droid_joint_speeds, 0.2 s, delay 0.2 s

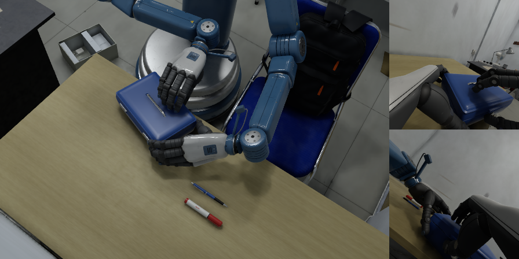R joints 40 -7 -91 92 -43 -88 85, 598 332 76, 71 11 -70, 69 11 72, 65, tips 22 22 177, 30 109 178, 6 109 178, -18 110 173, -39 113 155. L joints 13 34 6 78 98 -81 -20, 666 376 40, -23 -78 -57, -92 38 -14, 136, tips 21 11 176, 30 -176 155, 5 -175 158, -18 -172 157, -40 -167 131. Torso joints 355. Camera 1192 714 1177, -43 -23 -87, -57 82 7

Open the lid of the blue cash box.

[0.00, 0.00, 0.00, 0.00, 0.00, 0.00, 0.00, 0.54, -0.004, 0.005, 0.000, 0.000, 0.000, 0.000, 0.000, 0.000, 0.000, 0.000, 0.000, 0.000, 0.000, 0.000, 0.000, 0.00, 0.00, 0.00, 0.00, 0.00, 0.00, 0.00, 0.00, -0.001, 0.006, 0.001, 0.000, 0.005, 0.002, 0.003, 0.008, 0.004, -0.002, 0.008, 0.005, 0.000, 0.000, 0.000, 0.000]
